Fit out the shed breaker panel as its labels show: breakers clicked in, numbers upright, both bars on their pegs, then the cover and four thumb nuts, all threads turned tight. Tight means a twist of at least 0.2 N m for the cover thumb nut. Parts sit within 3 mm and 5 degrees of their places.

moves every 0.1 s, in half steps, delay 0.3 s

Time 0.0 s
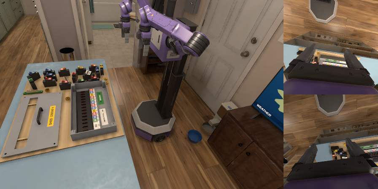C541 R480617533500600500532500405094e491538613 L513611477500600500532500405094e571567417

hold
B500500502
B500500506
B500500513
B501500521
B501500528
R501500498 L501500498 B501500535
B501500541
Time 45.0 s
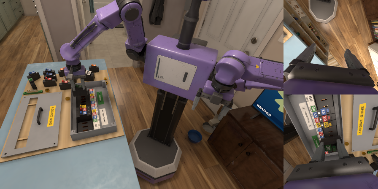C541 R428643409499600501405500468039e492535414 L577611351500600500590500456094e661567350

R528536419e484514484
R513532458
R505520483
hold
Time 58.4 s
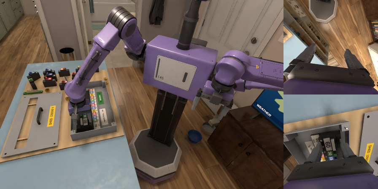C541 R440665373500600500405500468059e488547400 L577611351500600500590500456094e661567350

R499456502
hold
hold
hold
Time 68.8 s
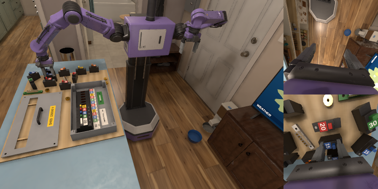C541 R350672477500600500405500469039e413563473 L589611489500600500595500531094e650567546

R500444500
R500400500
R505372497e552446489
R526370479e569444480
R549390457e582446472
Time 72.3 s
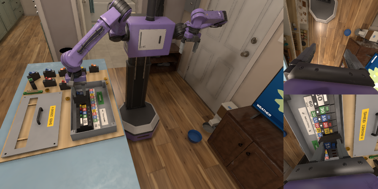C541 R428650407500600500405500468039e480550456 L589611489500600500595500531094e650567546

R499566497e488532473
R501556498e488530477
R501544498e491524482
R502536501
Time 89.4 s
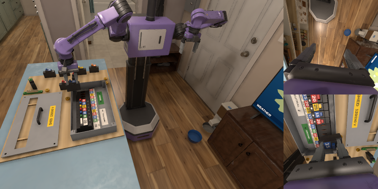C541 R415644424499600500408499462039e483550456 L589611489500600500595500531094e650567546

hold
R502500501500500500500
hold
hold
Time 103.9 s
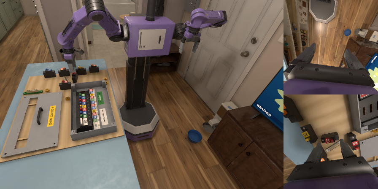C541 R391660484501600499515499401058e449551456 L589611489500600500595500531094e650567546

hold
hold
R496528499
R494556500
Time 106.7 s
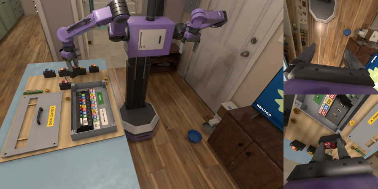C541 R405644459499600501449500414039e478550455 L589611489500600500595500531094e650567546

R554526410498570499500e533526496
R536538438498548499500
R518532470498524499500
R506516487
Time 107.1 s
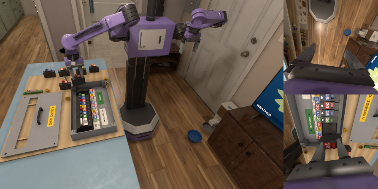C541 R417645438499600501411500454039e491555456 L589611489500600500595500531094e650567546

R501504498
hold
hold
hold
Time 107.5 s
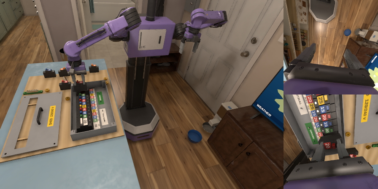C541 R420650432500600500405500468039e493558455 L589611489500600500595500531094e650567546

hold
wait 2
R500512500
R499526502
R499546502
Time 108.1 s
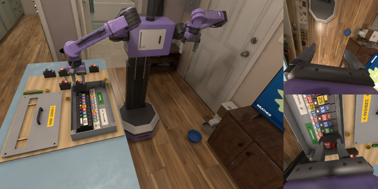C541 R420650432500600500405500468039e493558455 L589611489500600500595500531094e650567546

R500560500e486528477
R501566498e485534474
R501566498e485534474
R501556498e488530479
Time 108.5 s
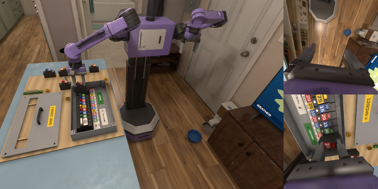C541 R420654432500600500405500468039e491559453 L589611489500600500595500531094e650567546

R500546500
R500536500
R500530500
R500528500
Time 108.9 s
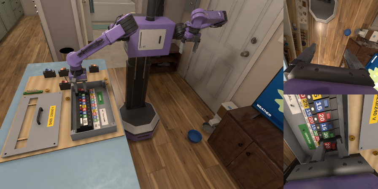C541 R420665432500600500405500468039e489565449 L589611489500600500595500531094e650567546

R500524500
R498526499
hold
hold
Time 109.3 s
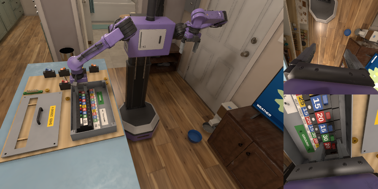C541 R421670432500600500405500468039e487567447 L589611489500600500595500531094e650567546

hold
R498514499
R498504499500502500519
R498500499
hold
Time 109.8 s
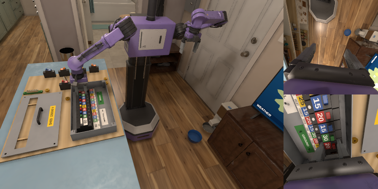C541 R421670432500600500405500468039e487567447 L590611490500600500595500531094e650567546

R504496501
R504490501500500500500e506500502
R502466501e512488510
R496444505e515476517
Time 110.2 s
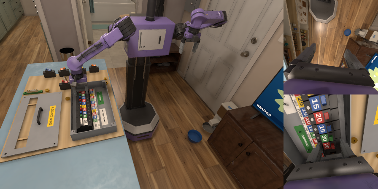C541 R420670432500600500405500469058e487567447 L589611489500600500595500531094e650567546

R486426531e511460526
R475424566e502456526
R462446606e484462516
R456474627e465474504
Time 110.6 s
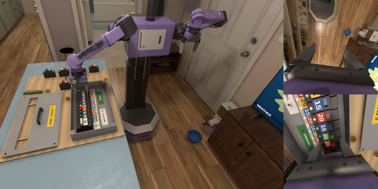C541 R420665432500600500405500469058e489565449 L589611489500600500595500531094e650567546

R450496639e448484492
R448502643e435490488
R450502646e423494486
R454502647502502501500e410498486
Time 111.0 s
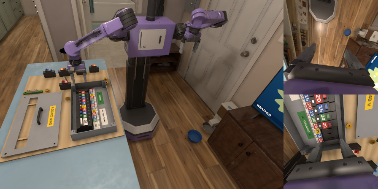C541 R415655447500600499405500469058e487558452 L589611489500600500595500531094e650567546

R455500647e399502489
R455502647e387506494
R456504646e375512503
R459510636e373516510
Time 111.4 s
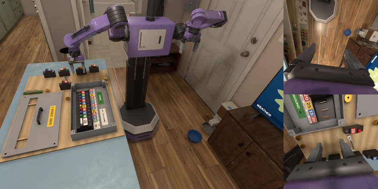C541 R406655472500600499405500469058e474556450 L589611489500600500595500531094e650567546

R469522605e391520514
R480534569
R489530534
hold
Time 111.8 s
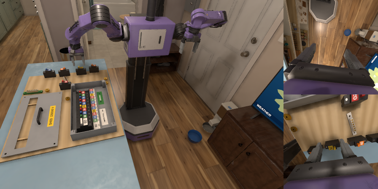C541 R399656497501600499405500469058e453557450 L589611489500600500595500531094e650568546

hold
R500500500
hold
hold
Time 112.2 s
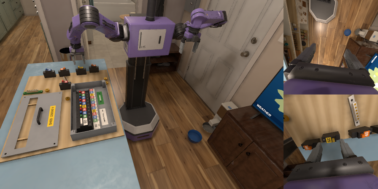C541 R396660506500600500405500469058e442560452 L589611489500600500595500531094e650568546

hold
R497530501
R496556505
R498572506
R499560504
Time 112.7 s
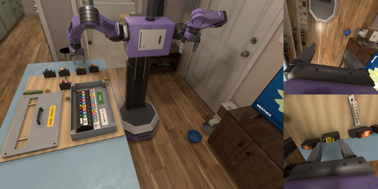C541 R396660506500600500405500469058e442560452 L589611489500600500595500531094e650567546

R499538502e477518501
R500516500
hold
R500504500500500500460
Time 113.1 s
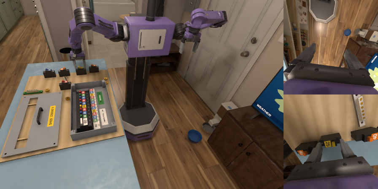C541 R396671507500600500405500469058e434563454 L589611489500600500595500531094e650568546

R500504500500500500460
R500504500500500500460
R501504498500500500461
R501498498
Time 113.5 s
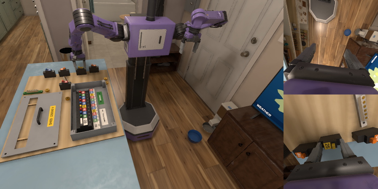C541 R396672507500600500405500469058e433564454 L589611489500600500595500531094e650567546

R501472498
R500438500
R500390500e569464488
R504362493e588462486
R511370459e612468483
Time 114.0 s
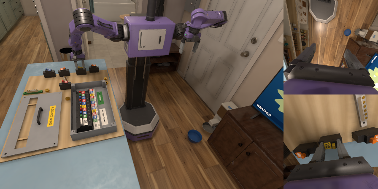C541 R396671507500600500405500469039e434564453 L589611489500600500595500531094e650567546

R518400416e631474485
R525446374e638488487
R533476349e636496495
R541496339e625504504
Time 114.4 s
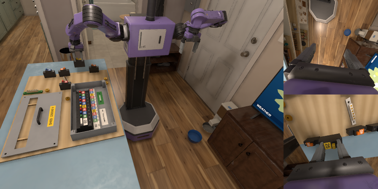C541 R396651505499600500405499469039e448558451 L589611489500600500595500531094e650567546

R547500339498498499500e614506511
R553500340e601508517
R558500342e590508520
R564502344e577510520
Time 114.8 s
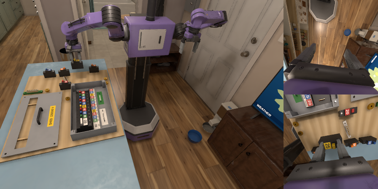C541 R401644481500600501405500469039e472556450 L589611489500600500595500531094e650567546

R564506352e562514517
R553524387e538518506
R536538425e516522495
R518536464
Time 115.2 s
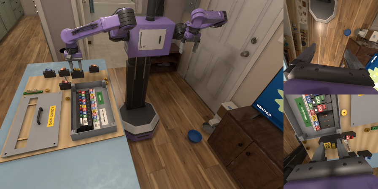C541 R411644454499600500405500469039e489558453 L589611489500600500595500531094e650567546

hold
hold
hold
hold
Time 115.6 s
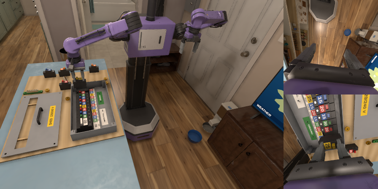C541 R418649438500600500405500469039e494562453 L589611489500600500595500531094e650567546

hold
hold
hold
hold
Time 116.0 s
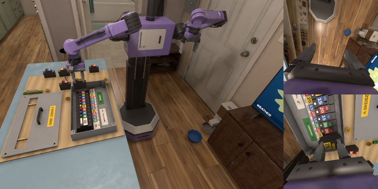C541 R418650438500600500405500469039e494562453 L589611489500600500595500531094e650567546

hold
R501512503
R501528504
R501548504
R499560502e487524481
R502566501e486532479
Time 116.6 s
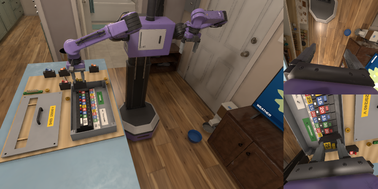C541 R418651438500600500405500469039e494562452 L589611489500600500595500531094e650567546

R500566500e488536477
R501556498
R500546500
R500536500
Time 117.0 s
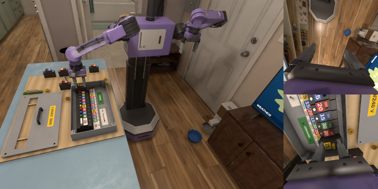C541 R418661438500600500405500469039e492566449 L589611489500600500595500531094e650567546

R500530500
R500526500
R500524500
R498524499
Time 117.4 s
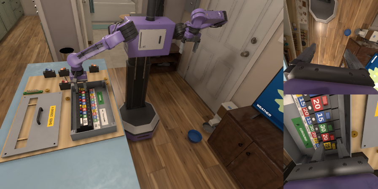C541 R418670438500600500405500469039e490570446 L589611489500600500595500531094e650567546

hold
hold
R498514499e503508499
R498504499500500500519e504504501
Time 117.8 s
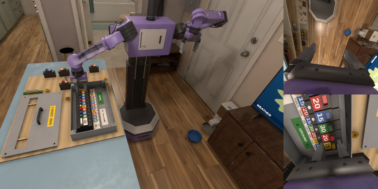C541 R419670438500600500405500469039e489571446 L590611490500600500595500531094e650567546

R498502499e506502502
R504500501e506500502
R506498502
R503490503
R501468503
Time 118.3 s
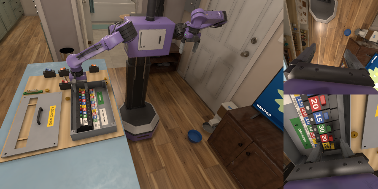C541 R418670438500600500405500469058e489571446 L589611489500600500595500531094e650568546

R492442504e510470516
R471426520e494466513
R439424540e465468504
R409448563e426480487
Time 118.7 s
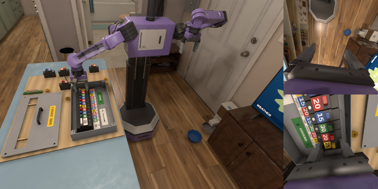C541 R418668438500600500405500469058e490570447 L589611489500600500595500531094e650567546

R385474577e398494476
R375496584e378508474
R373502584e372514480
R374502586e366518491
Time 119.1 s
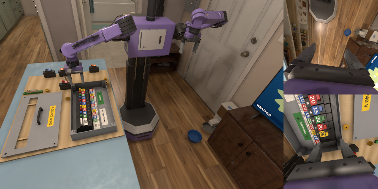C541 R410656444500600499405500469058e485565448 L589611489500600500595500531094e650568546

R374498586501502503500e367518502
R374500586e368522513
R372500585e369526524
R372502585e372528535
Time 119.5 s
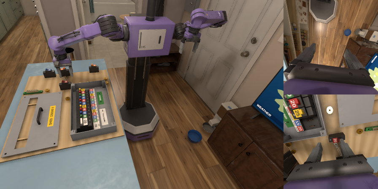C541 R388655458501600500405501469058e463566444 L589611489500600500595500531094e650567546

R372500585e374528546
R375504582e379530556
R383510578e388536561
R407524561
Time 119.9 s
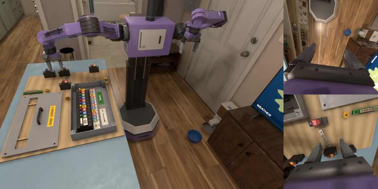C541 R366655473501600500405501469058e440570448 L589611489500600500595500531094e650568546

R439534541499502502500
R469528518
R488516505
hold
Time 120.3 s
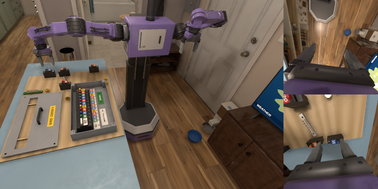C541 R346657487501600500405501469058e420576458 L589611489500600500595500531094e650567546

hold
hold
hold
hold
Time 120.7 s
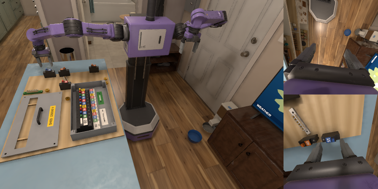C541 R342661490500600500405500470058e416578461 L589611489500600500595500531094e650567546

hold
hold
R499526502
R496554505
R496570505
